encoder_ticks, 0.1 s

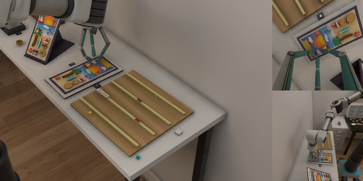R joints 64 -10 -102 61 70 -72 -50, 529 197 38, 0 0 -100, -59 80 0, 26, tips 0 -19 200, 17 10 199, -17 10 199. Torso joints 531. Base. Camera -70 -912 925, 45 62 -65, 81 -59 0
2774,1936,891,2738,2841,1228,1479,26,0,-19,200,17,10,199,-17,10,199,531,0,0,2048

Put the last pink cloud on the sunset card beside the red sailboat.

2774,1922,892,2715,2856,1215,1466,26,0,-19,200,16,9,199,-16,10,199,531,0,0,2048
